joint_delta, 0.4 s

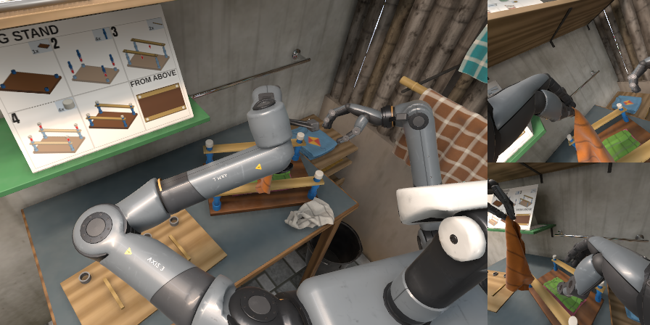R joints 27 32 13 115 78 -84 22, 571 -187 1136, -4 70 -71, 90 33 27, 45, tips 17 16 123, 26 77 125, 6 77 125, -15 77 121. L joints 71 64 -46 133 43 -75 77, 554 29 1242, 42 -25 -87, -87 15 -47, 0, tips 16 -42 124, 24 -56 126, 6 -49 125, -13 -48 121. Torso joints 655. Base. Camera -51 303 1730, 66 -23 -71, -27 -96 7

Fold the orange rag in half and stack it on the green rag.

R407434511530470558559499t500500500i500501500m500500500r500500500 L501500500499500499501500t505468485i499521491m500511495r500499501 B500500500
